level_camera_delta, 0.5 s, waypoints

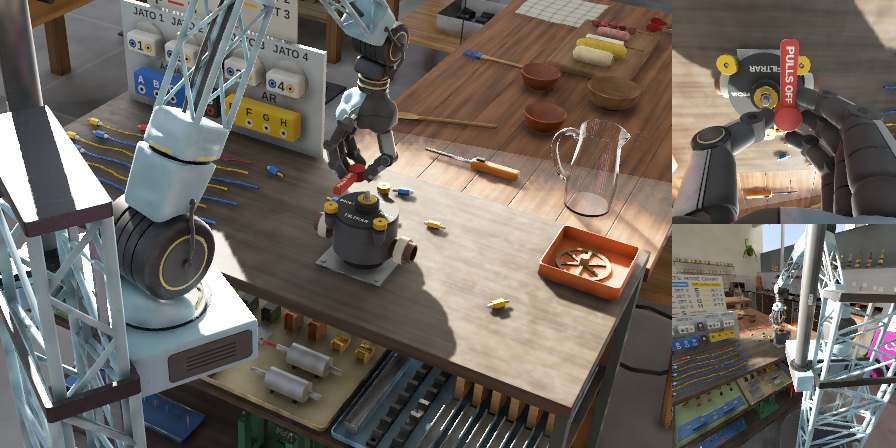R 84 980 1658, -9 100 -1, -85 -7 52, 29, tips 0 -23 174, 30 21 176, 0 30 179, -30 13 174. Base. Camera 2010, 2 56 83, 100 -4 0

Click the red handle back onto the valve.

R522512481500500500485t500517494i500492497m500476492r500500500 B500500500
